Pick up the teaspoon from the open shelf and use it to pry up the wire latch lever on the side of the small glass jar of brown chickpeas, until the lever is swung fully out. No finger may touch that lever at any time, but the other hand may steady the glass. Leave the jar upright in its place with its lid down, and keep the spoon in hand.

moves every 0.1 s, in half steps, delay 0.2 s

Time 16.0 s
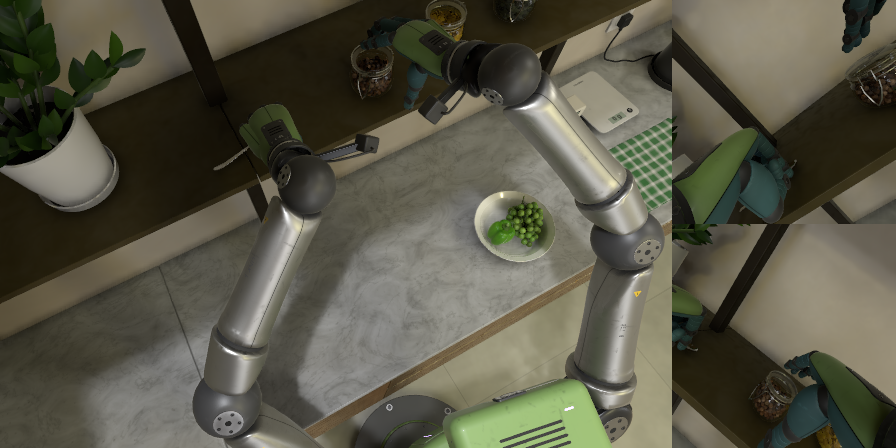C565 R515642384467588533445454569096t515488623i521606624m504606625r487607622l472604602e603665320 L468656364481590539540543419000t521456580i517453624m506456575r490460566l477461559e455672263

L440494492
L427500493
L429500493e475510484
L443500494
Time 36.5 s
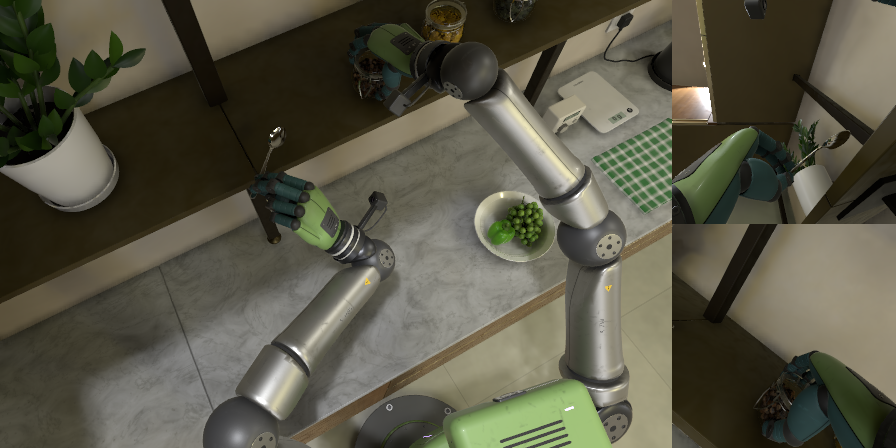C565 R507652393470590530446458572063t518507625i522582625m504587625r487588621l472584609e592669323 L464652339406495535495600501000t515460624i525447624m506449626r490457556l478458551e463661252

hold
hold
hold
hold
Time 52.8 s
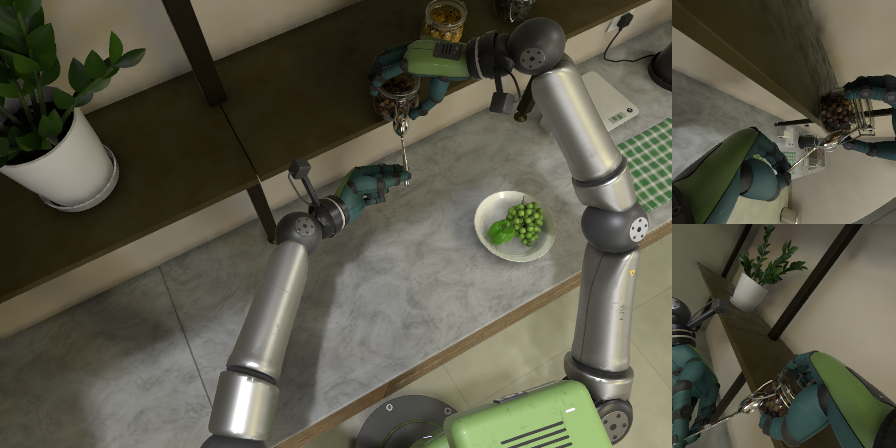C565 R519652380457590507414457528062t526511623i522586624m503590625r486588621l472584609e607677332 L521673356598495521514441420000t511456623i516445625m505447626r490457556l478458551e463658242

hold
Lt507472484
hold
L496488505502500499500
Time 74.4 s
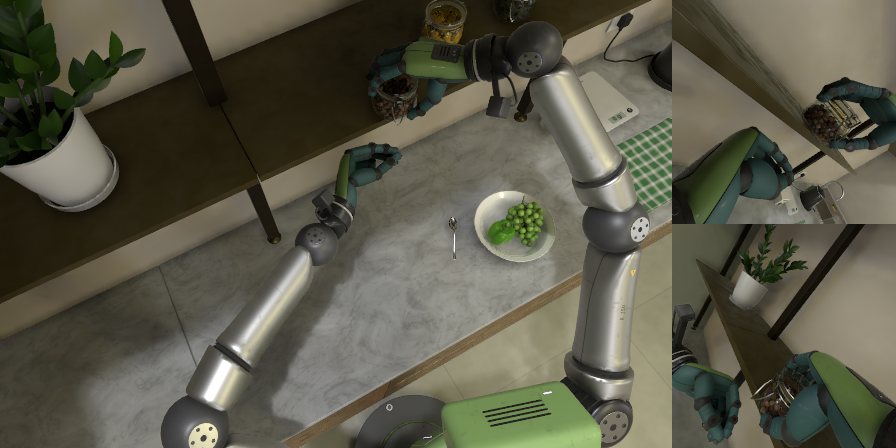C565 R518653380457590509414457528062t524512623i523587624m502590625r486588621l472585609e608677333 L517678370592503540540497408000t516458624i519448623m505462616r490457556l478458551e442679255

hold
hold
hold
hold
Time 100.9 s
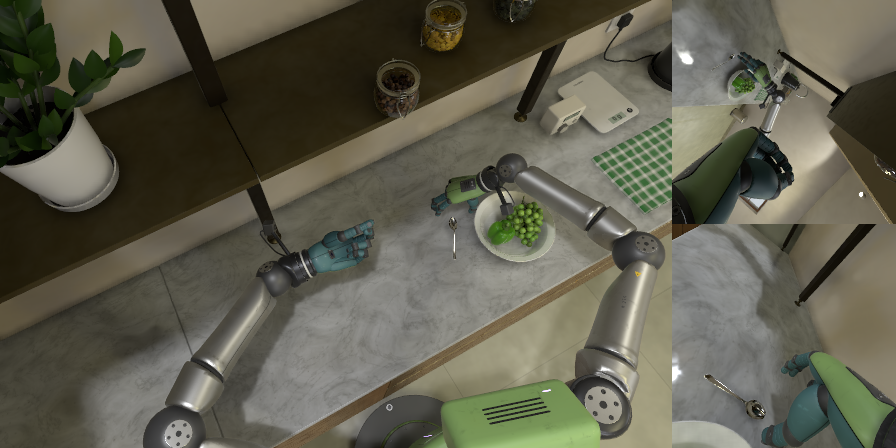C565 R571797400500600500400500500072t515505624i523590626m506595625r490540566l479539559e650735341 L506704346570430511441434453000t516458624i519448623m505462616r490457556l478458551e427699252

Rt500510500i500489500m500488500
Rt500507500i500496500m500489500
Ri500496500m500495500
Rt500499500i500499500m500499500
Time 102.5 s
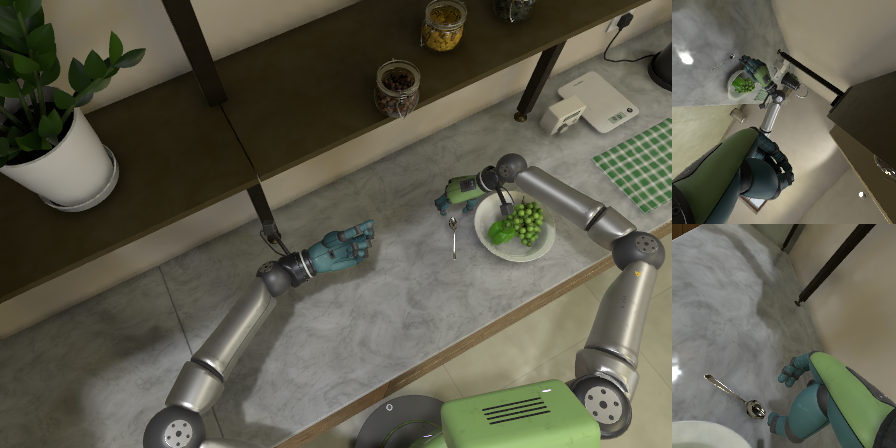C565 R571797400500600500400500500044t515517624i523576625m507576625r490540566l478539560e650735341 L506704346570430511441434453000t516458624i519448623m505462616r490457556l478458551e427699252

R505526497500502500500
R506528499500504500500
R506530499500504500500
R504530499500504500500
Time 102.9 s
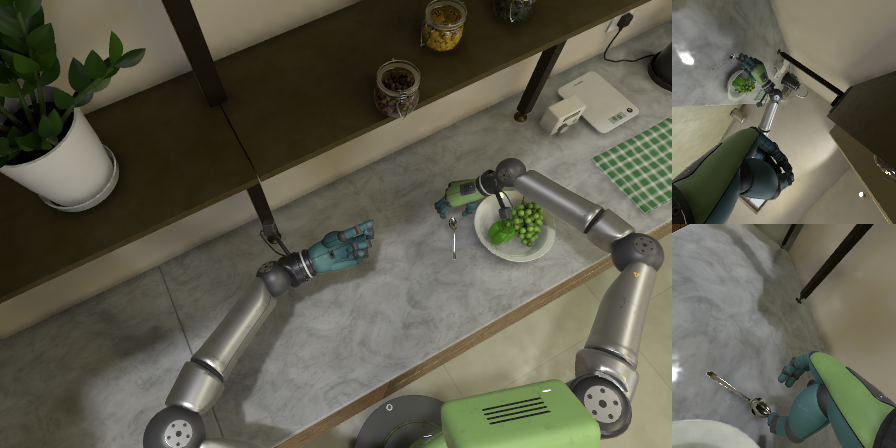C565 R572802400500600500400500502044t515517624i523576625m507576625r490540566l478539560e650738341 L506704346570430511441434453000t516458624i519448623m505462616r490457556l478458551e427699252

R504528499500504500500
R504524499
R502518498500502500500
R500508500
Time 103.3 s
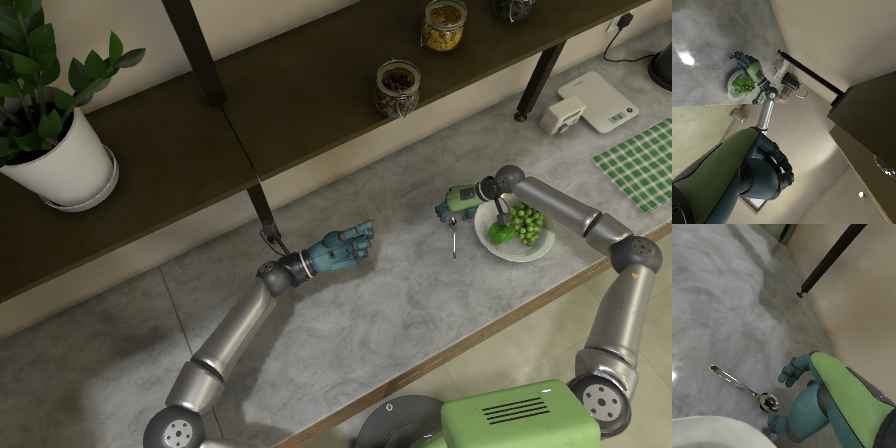C565 R573808399500600500400500505044t515517624i523576625m507576625r490540566l478539560e651740340 L506704346570430511441434453000t516458624i519448623m505462616r490457556l478458551e427699252

hold
R500500500
hold
Rt500501500i500499500m500499500
R500504500t500503500r500500499l501500499
R500508500500500498500t501509499i500496499m499496499r500500498l501500498
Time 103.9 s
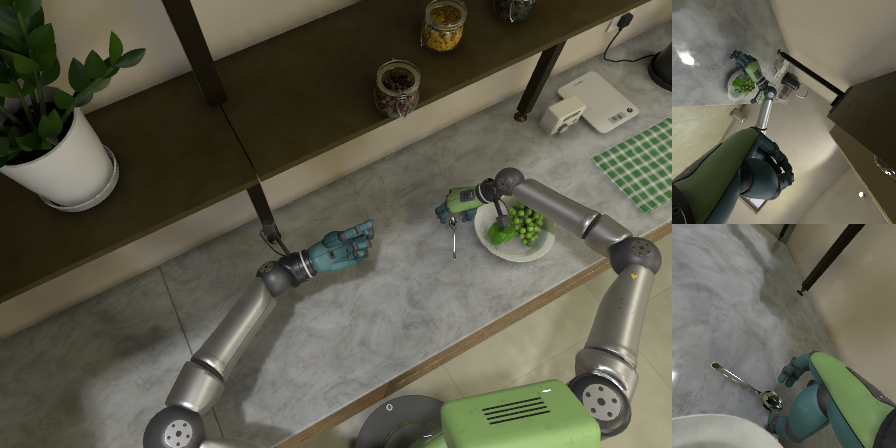C565 R573809399500600500400500505044t515517624i523576625m507576625r490540566l478539560e651741340 L506704346570430511441434453000t516458624i519448623m505462616r490457556l478458551e427699252

R498514500t500500501i500501500m499500500r500500499l501500500
R496520501501500496500t500506500i500497500m500496500r500500499l500500499e491498506
R498518502t499497501i500501501m500500501r500500501l500500501
R498512502500500498500t500498500
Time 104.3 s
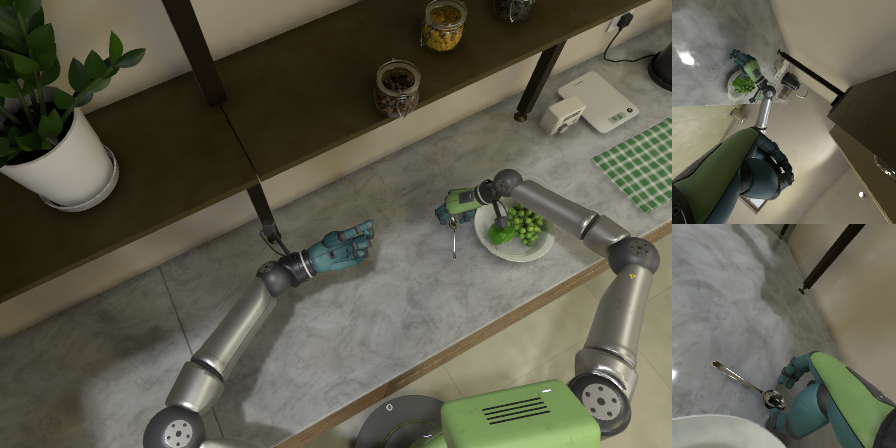C565 R573812399501600500400501505038t515522624i523574625m506574625r490540565l479539559e650741341 L506704346570430511441434453000t516458624i519448623m505462616r490457556l478458551e427699252

Ri500501500
hold
hold
R500500500
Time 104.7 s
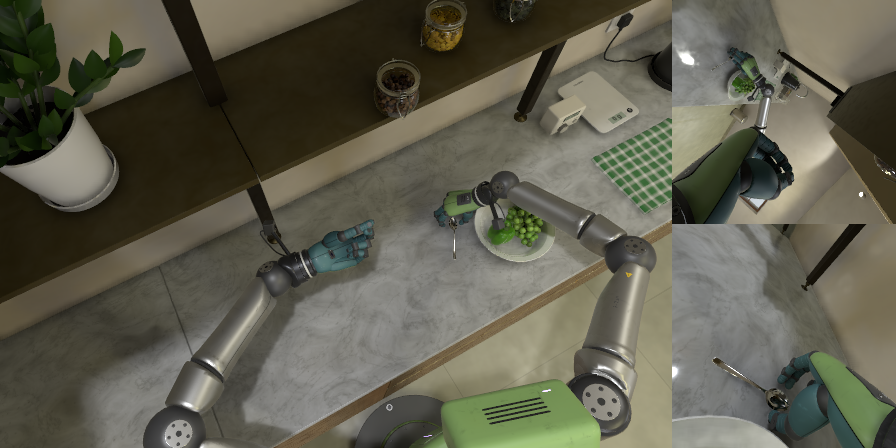C565 R573814400503600500400503505039t515520624i523574625m506574625r490540566l479539560e649741341 L506704346570430511441434453000t516458624i519448623m505462616r490457556l478458551e427699252

R500502500
R500504500
R500506500
R500506500
R500506500
R500506500
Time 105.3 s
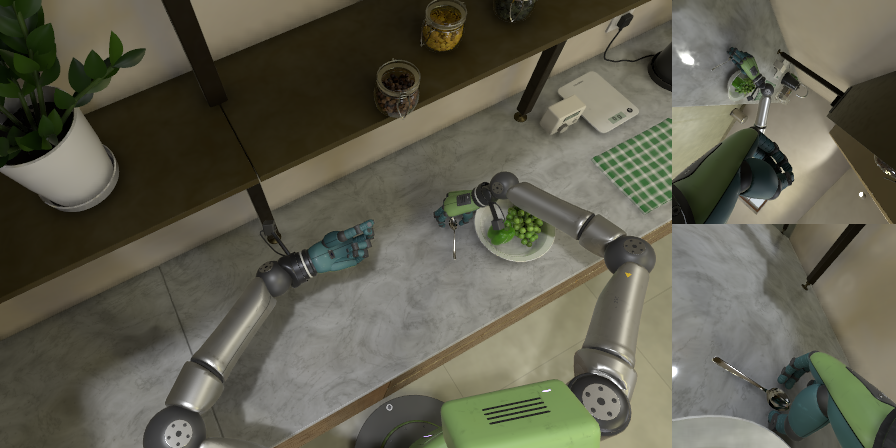C565 R573815400503600500400503505039t515520624i523574625m506574625r490540566l479539560e649742341 L506704346570430511441434453000t516458624i519448623m505462616r490457556l478458551e427699252

R500500500
Ri501500501
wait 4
R502502498499500504500t500504500i500494500m500495500
R504502499499500508500t500505500i500493500
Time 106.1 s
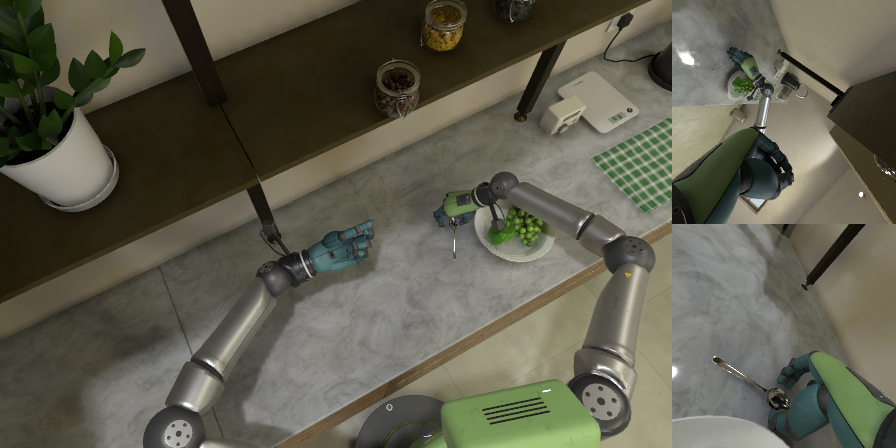C565 R573815400502600500400502505039t515520624i524573626m506574625r490540566l479539560e649742341 L506704346570430511441434453000t516458624i519448623m505462616r490457556l478458551e427699252

Rt500505500i500493499m500495500
R502500500t500504500i500493499m500495500
Rt500504500i500494500m500495500
Rt500504500m500495500
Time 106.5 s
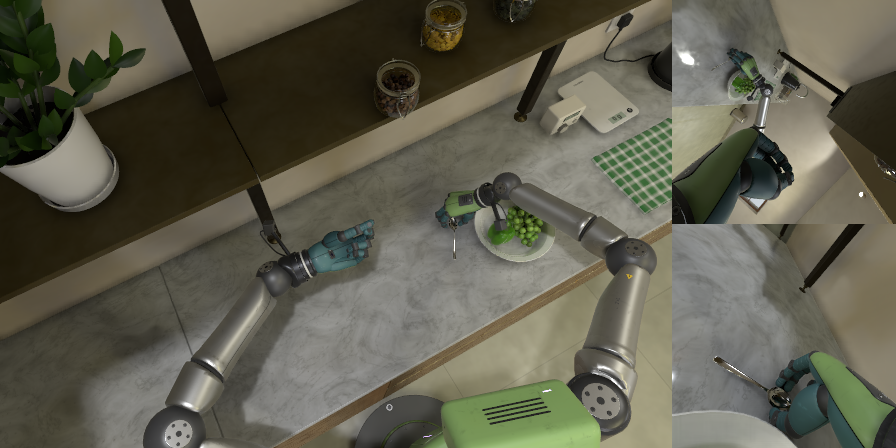C565 R573815399499600499400499505028t515524624i524566625m506568625r490540566l479539560e650743341 L506704346570430510441434453000t516458624i519448623m505462616r490457556l478458551e427699252

Rt499500500i499495500m500495500
Ri499500500m500495500
Rm500495500
Rm500495500
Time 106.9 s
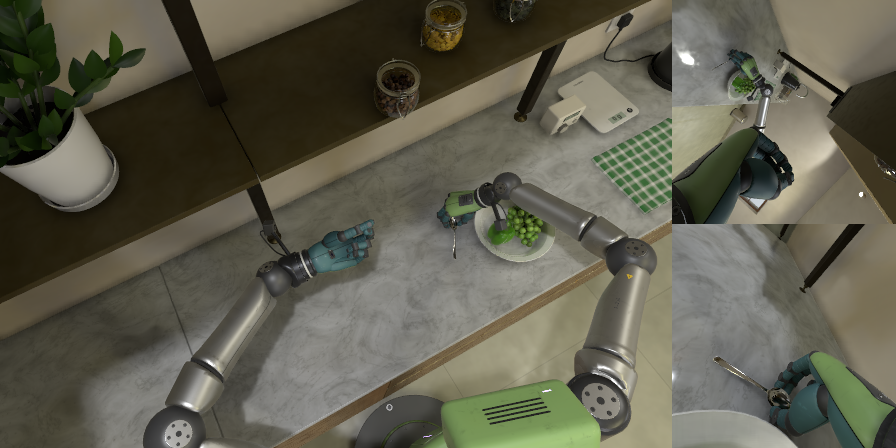C565 R573815399499600500400499505021t515526625i524561626m506563625r490540566l479539560e650743341 L506704346570430510441434453000t516458624i519448623m505462616r490457556l478458551e427699252

Rm500495500
Rm500494500
Rm500494500
Rt500505499i500497499m500499499
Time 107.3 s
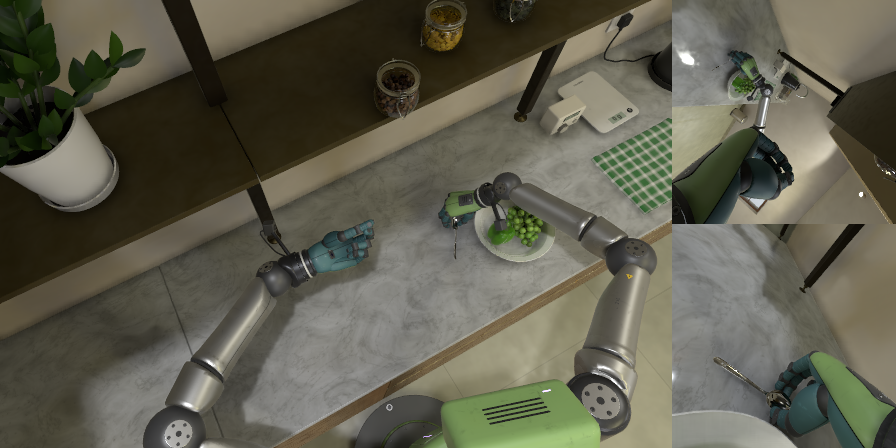C565 R573815399499600500400499505019t515525625i523562626m506556626r490540566l479539560e650743341 L506704346570430511441434453000t516458624i519448623m505462616r490457556l478458551e427699252

Rt501510498i500494499m500498498r500500498l500500498
Rt501511498i500494499m500498498r500500497l501500497
Rt501509498i500495499m500497498r500500497
Rt500507498m500497498r500500497l501501497
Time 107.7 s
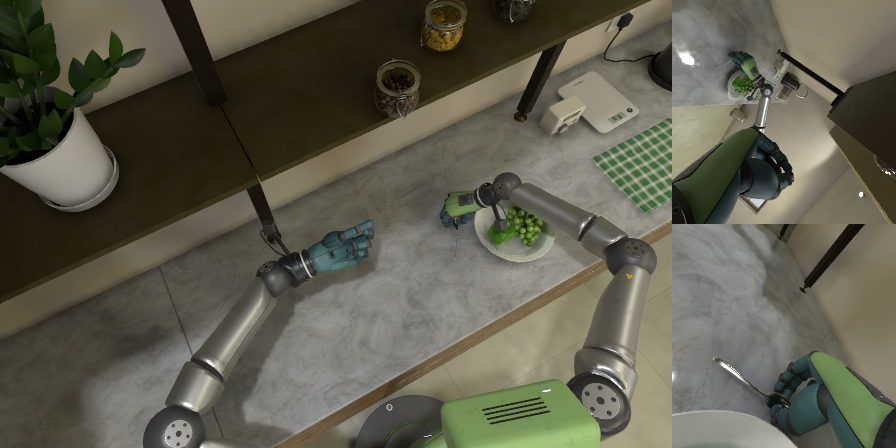C565 R573815399499600500400499505009t515531623i523558625m506552625r490540565l479539559e650743341 L506704346570430511441434453000t516458624i519448623m505462616r490457556l478458551e427699252

Rt500507498i499498499r500500497
R500498498i499498499m500496499r500500497l500500498
Rr500500497l500500498
R500498500t500501500i500499500m500498500l500500498
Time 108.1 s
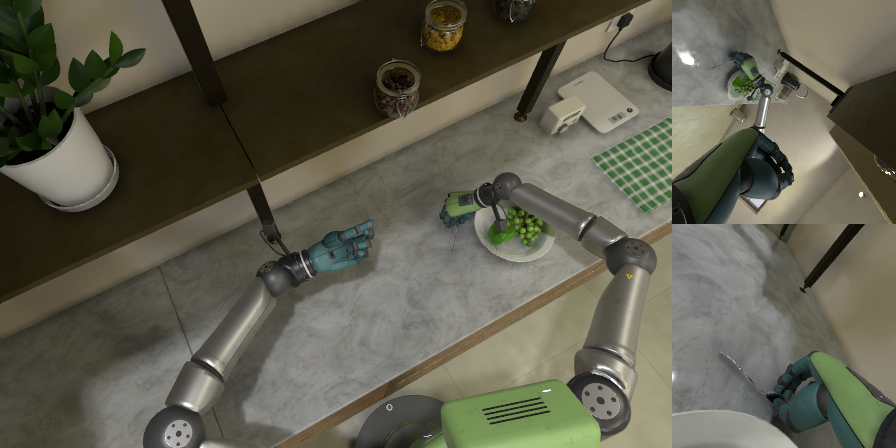C565 R573815399499600500400499505001t516537622i523554624m506551623r490540561l479540555e650743341 L506704346570430511441434453000t516458624i519448623m505462616r490457556l478458551e427699252

R500496502t499502500r500501498l500501498
Rm499498500r500501498
Rt499504499l500501499
Ri500498500m500497499r499501499l500501499
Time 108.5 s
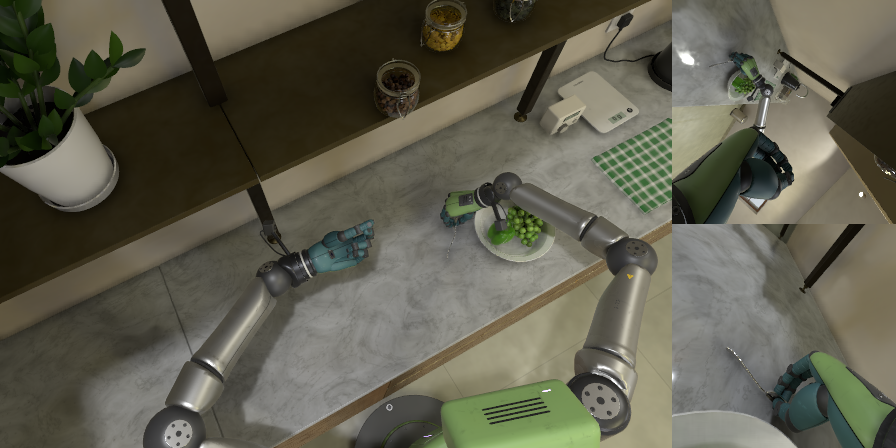C565 R573815399499600500400499505001t516536623i523554624m506550624r490540558l479540553e650743341 L506704346570430511441434453000t516458624i519448623m505462616r490457556l478458551e427699252

hold
Rr500502499
Rt500505499i500498499
Rm499497499
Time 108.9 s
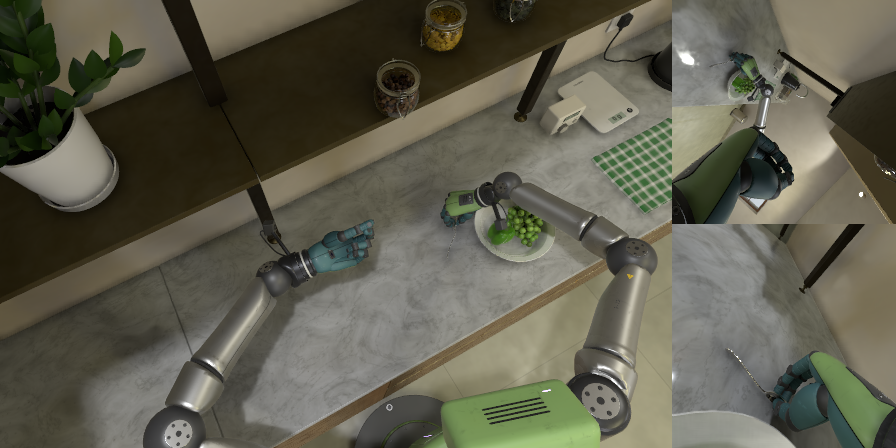C565 R573815399499600500400499505000t516536623i523554625m506549624r490541557l478541552e650743341 L506704346570430511441434453000t516458624i519448623m505462616r490457556l478458551e427699252

hold
hold
R498490500t500508498i499496499m500495498 L503508496500502498500t499509501i504493502m501478510r500503510l501503509
R496480499 L503516493498506498500t500515500i505486502m499474509
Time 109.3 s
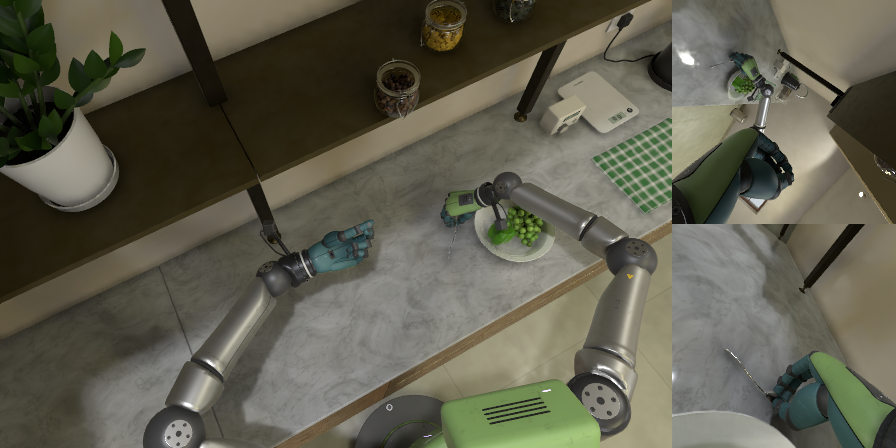C565 R573815399499600500400499505000t516536623i523553624m506549625r490543556l478542551e650743341 L506704346570430511441434453000t516458624i519448623m505462616r490457556l478458551e427699252

R494468501t500509497m500494497 L507530487499512494500t500515501i504486502
R490460500i499495499 L509542483500516492500m501488502
R484450501t500510497 L512550482498518491500t500503500
R480442500500500502500i499495498l500500499 L512554480498520489500t499501500
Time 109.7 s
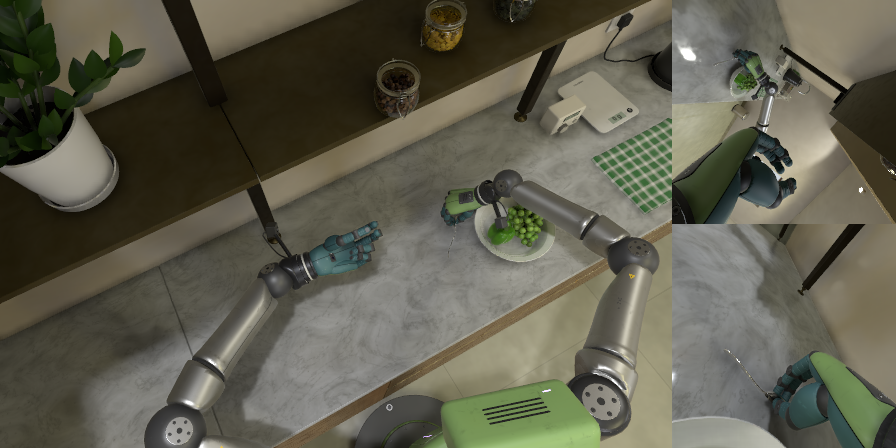C565 R572809399499600500400499506000t516537624i523553625m507549625r490543556l478542551e650740341 L507709344568427506436436457021t516472624i523435625m505437625r490460566l479461560e427703255

R472428499e493468507 L514554478500520490500m501499500
R464414495502498502500e488460508 L514554478500520490500
R458408484503496505500e495464503 L512552478498520489500
R457408471505494507500e502470498 L514554478498520489500
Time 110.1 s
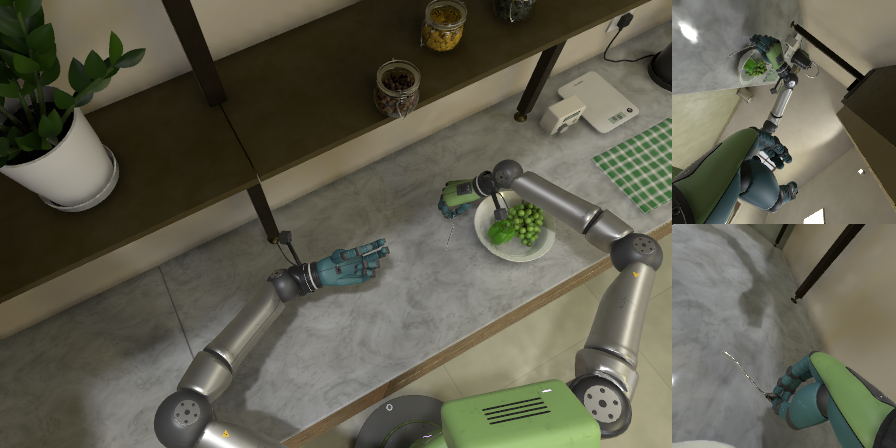C565 R568798399498600500400498506000t516536624i523552625m507549625r490543556l478542551e649736341 L510719339564423499427440467025t515474625i523433626m506433625r490460566l479461560e427709260

R456410463506492511500e507472495 L514554478498520491500
R457412459508490514500 L514554478498518491500
R457412457508490512500 L512552478500518490500
R457410457508490512500 L512546480500518490500
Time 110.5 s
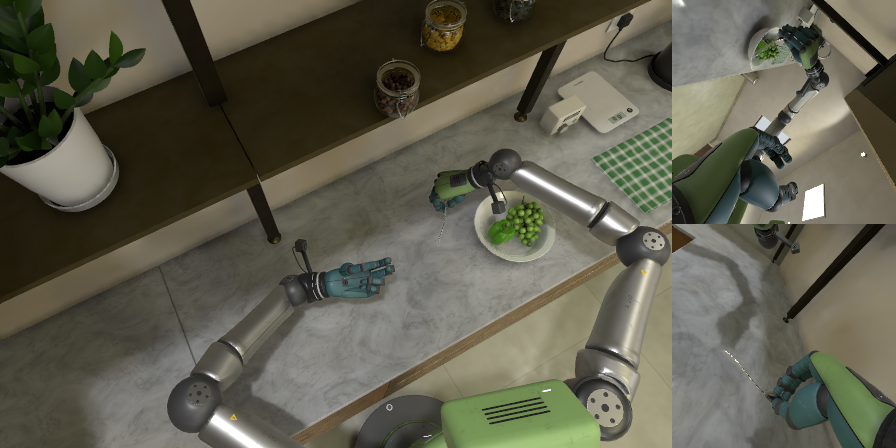C565 R557775393491600504400491500000t516536624i523552625m507549625r490543556l478542551e650727341 L513732334556418490418446481025t515474625i523433626m506433625r490460566l479461560e429719268

R455412457508490514500e498474498 L509534485499514494500
R457412457508490514500e494472499 L505520493498508498500
R455410457508488512500e489472502 L503510496
R457412457508490512500e487474504
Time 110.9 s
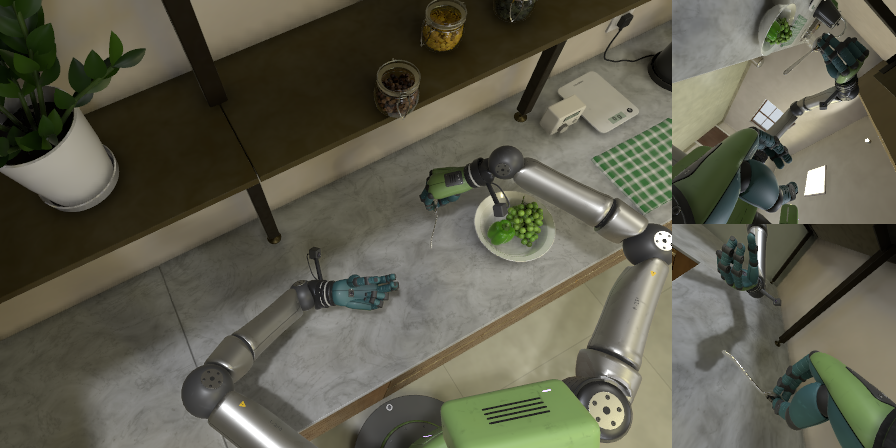C565 R547755384481598510402482492000t516536624i523552625m507549625r490543556l478542551e650722340 L515741330549414485413452491025t515474625i523433626m506433625r490460566l479461560e431725273

R457414457508490514500e485474503
R457414457508490514500e483472503
R457420449508488514500e483474503
R459430437508486514500
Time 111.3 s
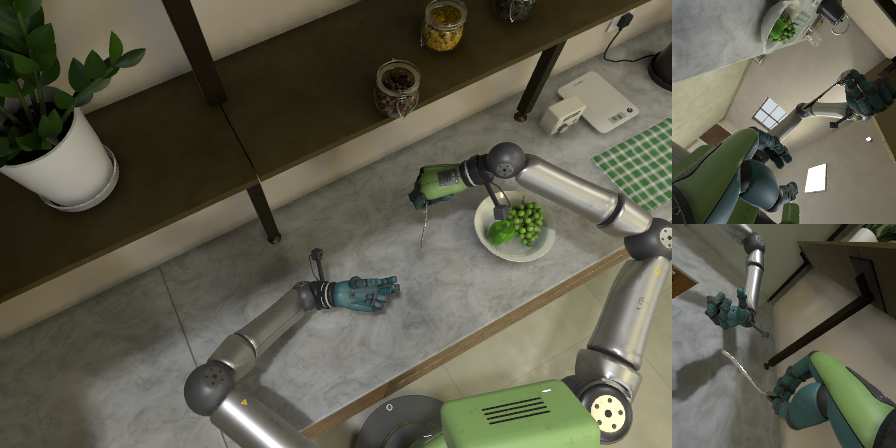C565 R537735375471595514405474482000t516537624i523552625m507549625r490543556l478542551e646716341 L515741329549414485413452492025t515474625i523433626m506433625r490460566l479461560e431725273

R463450424507486516500
R469470417507486516500
R475482426505486515500t500511496m498492496
R482488442504488511500m498493496e505498497
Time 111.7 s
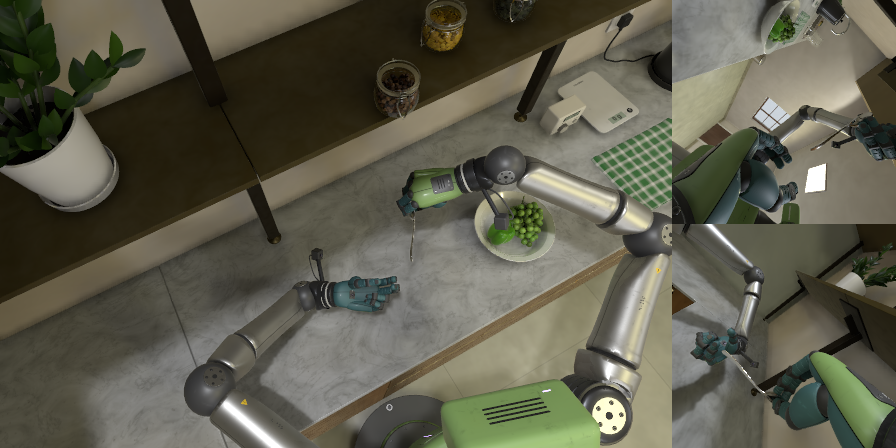C565 R527722360460590516411465471000t516537624i523552625m507549625r490543556l478542551e645713341 L515741329549414485413451492025t515474625i523433626m506433625r490460566l479461560e431725273

R487492459503492507500t500510497m499494497
R493494474501496504500
hold
R500500498500498502500
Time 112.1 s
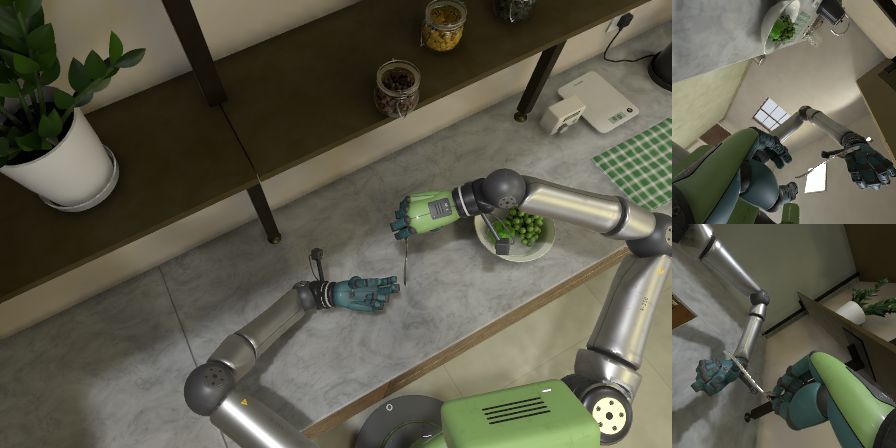C565 R524719348452586516416460464000t516537624i523552625m506548625r490543556l478542551e645712341 L515741329549414485413451492025t515474625i523433626m506433625r490460566l479461560e431725273

R500500500
hold
hold
L504496499504498501500
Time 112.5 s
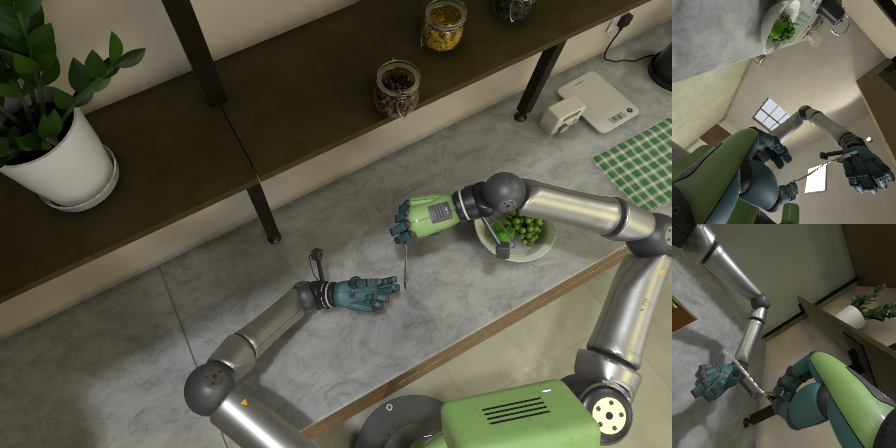C565 R523719347451586515417459463000t516536624i523552625m506548625r490543556l478542551e645713341 L515741329549414485413451492025t515474625i523433626m506433625r490460566l479461560e431725273

L509488498508496501500
L515478495511494504500
L522470492515492505500e501474496
L524468492513494505500e501474496
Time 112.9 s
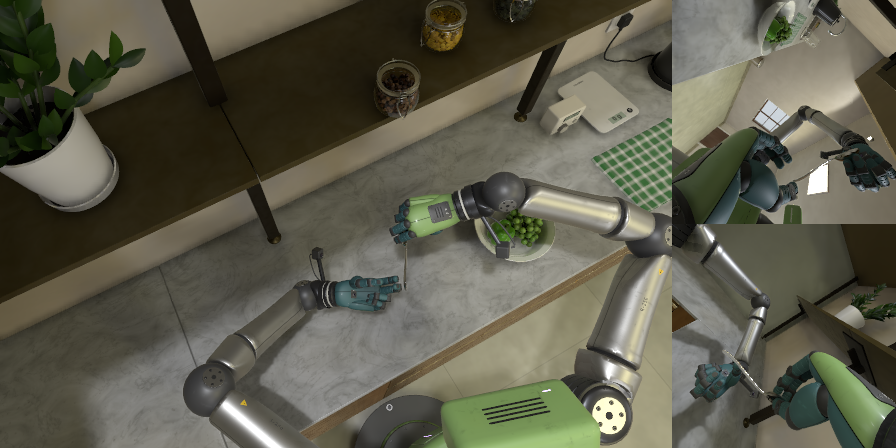C565 R523719347451586515417459463000t516536624i523552625m506548625r490543556l478542551e645713341 L516740329550415482414451488025t515474625i523433626m506433625r490460566l479461560e431725273

L522470494509496504500
L518474493
L518474491
L516480493
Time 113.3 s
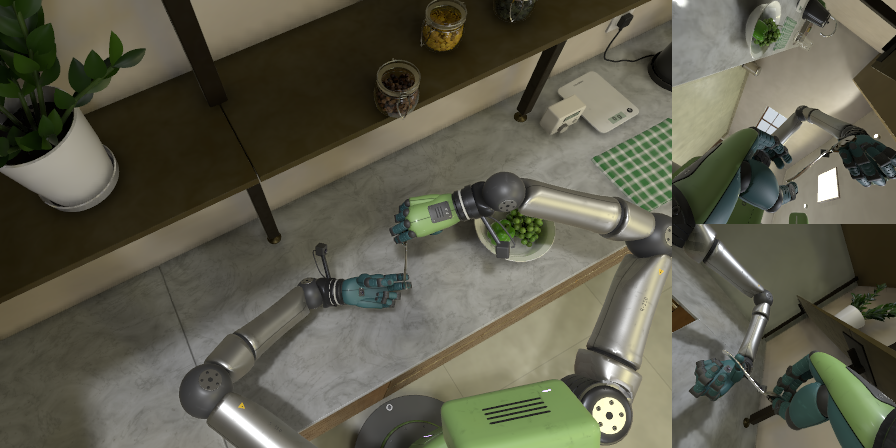C565 R523719347451586515417459463000t516536624i523552625m506548625r490543556l478542551e645713341 L522732327554419477416450480025t515474625i523433626m506433625r490460566l479461560e431719272

L509484496
L504492499
hold
hold
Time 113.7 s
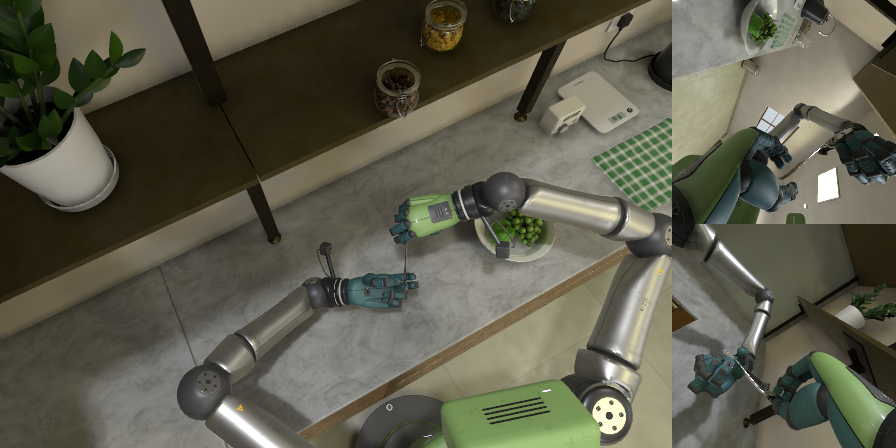C565 R523719347451586515417459463000t516536624i523552625m506548625r490543556l478542551e645713341 L524729326554419477416450480025t515474625i523433626m506433625r490460566l479461560e431718271

hold
Lt500494500i500506500m500505500
L500498502
Lt500494500i500506500m500505500
Lt500495500i500506500m500505500
Lt500495500i500506500m500505500
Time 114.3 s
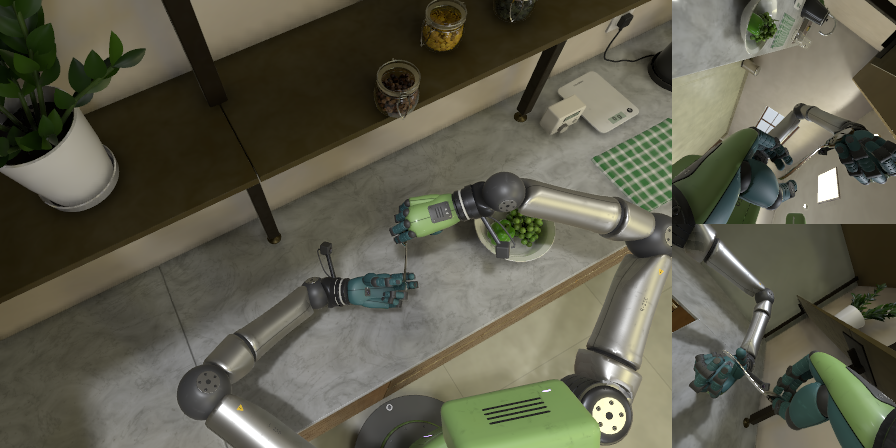C565 R523719347451586515417459463000t516536624i523552625m506548625r490543556l478542551e645713341 L524729326554419477416450480016t515469625i523438626m506438625r490460566l479461560e431717271

Lt500495500i500507500m500505500
Lt500495500i500507500m500505500
Lt500495500m500505500
Lt500499500i500503499m500505500
